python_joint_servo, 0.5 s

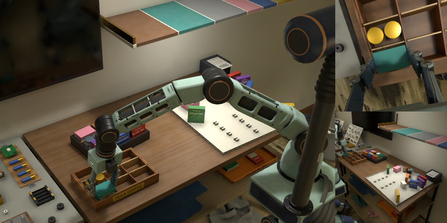R joints -54 54 12 63 -22 60 70, 403 552 70, 19 0 -98, 1 -100 0, 70. Torso joints 251. Base. Camera -628 1072 1163, 66 -50 -56, -59 -81 3
arm.servo_j([-0.935, 0.947, 0.213, 1.097, -0.390, 1.046, 1.226])
arm.gripper.move(0.070)
torso.move(0.251)
base.move(0.000, 0.000, 0.000)

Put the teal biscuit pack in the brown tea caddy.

arm.servo_j([-0.936, 0.948, 0.211, 1.104, -0.392, 1.036, 1.229])
arm.gripper.move(0.084)
